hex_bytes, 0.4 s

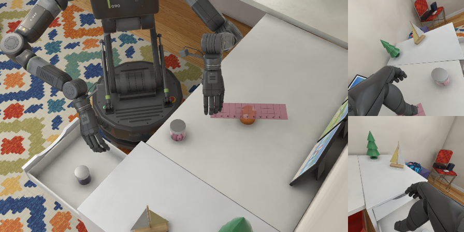R -268 1346 864, 49 87 -10, 1 -12 -99, 79, tips 15 0 125, 21 94 126, 4 94 125, -13 94 122, -28 96 107. L 111 1228 946, 0 100 -1, -1 1 100, 79, tips 15 1 125, 21 -94 126, 4 -94 126, -12 -94 122, -28 -96 107. Camera 2121, -1 81 58, 100 1 0

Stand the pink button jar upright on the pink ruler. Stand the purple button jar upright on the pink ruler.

3528777F07679839662CD800800800800800800800800800800800800800800800B3272A71F7F67FB7BB2B9800800800800800800800800800800800800800800800
